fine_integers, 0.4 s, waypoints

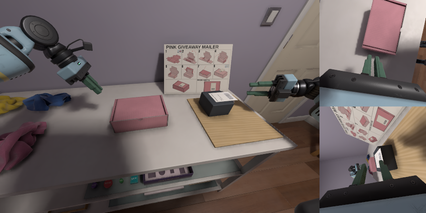R 593 -505 135, 52 82 -24, 0 -28 -96, 37. L 649 175 164, 4 -42 -91, -100 -2 -3, 9. Base. Head -9 40. Camera 235 -14 392, 75 -12 -64, -16 -99 0
59315,-50488,13472,-18034,3802,-5042,3699,64883,17464,16429,20124,-19854,4742,944,0,0,0,-1615,6999

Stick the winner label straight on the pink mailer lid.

60226,-47621,9296,-18017,3998,-5170,3699,64881,17456,16454,20124,-19855,4744,972,1,-8,-2,-1585,6993
